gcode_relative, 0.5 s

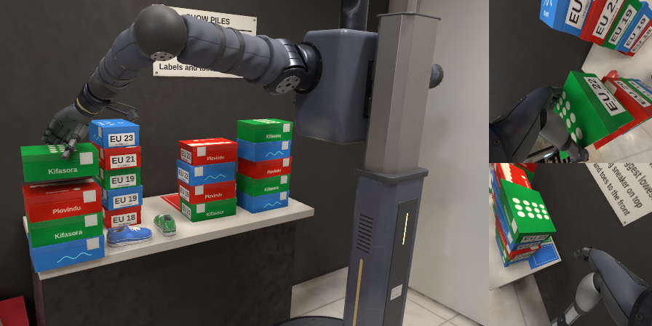R 424 -267 365, 7 -11 -99, 85 53 0, 96, tips 15 -25 116, 21 118 116, 4 120 117, -12 119 113, -27 112 96. L 403 659 279, -8 56 -82, -99 2 11, 96, tips 14 16 120, 21 -110 121, 4 -107 125, -12 -107 121, -28 -103 103. Base. Camera -664 855 508, 78 -57 -23, -58 -81 4

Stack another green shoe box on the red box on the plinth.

T2 G91 G1 X-7.2 Y2.3 Z-17.3 A0.0 B0.0 C2.4 S96.0
T2 M100 (thumb) 0.9 0.9 0.4
T2 M100 (index) -0.7 0.6 1.0
T2 M100 (ring) 0.5 1.6 0.6
